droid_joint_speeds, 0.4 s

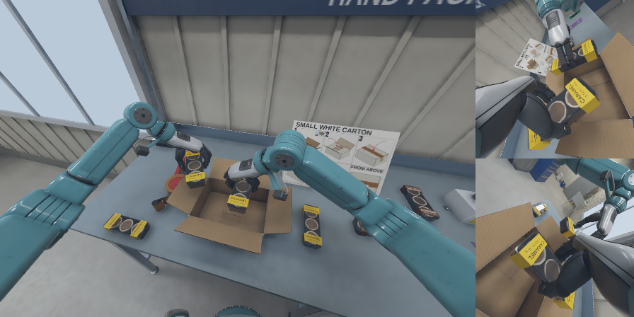R joints 54 22 -53 111 53 -80 -11, 441 -14 210, 20 -6 -98, 26 97 0, 52, tips 15 10 125, 21 77 125, 4 77 125. L joints 59 31 -40 87 79 -86 -36, 513 147 232, 0 0 -100, -26 97 0, 52, tips 15 -12 124, 21 -78 125, 4 -79 125. Torso joints 406. Base. Head 0 42. Camera 122 0 619, 74 0 -67, 0 -100 0

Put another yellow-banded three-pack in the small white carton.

[-0.07, 0.03, -0.03, -0.02, -0.05, 0.08, -0.04, 0.62, -0.001, -0.008, 0.004, 0.001, 0.005, 0.002, 0.000, 0.003, 0.001, 0.00, 0.00, 0.00, 0.00, 0.00, 0.00, 0.00, 0.61, 0.000, 0.000, 0.000, 0.000, 0.000, 0.000, 0.000, 0.000, 0.000, 0.000, 0.000, 0.000, 0.000, 0.00, 0.00]
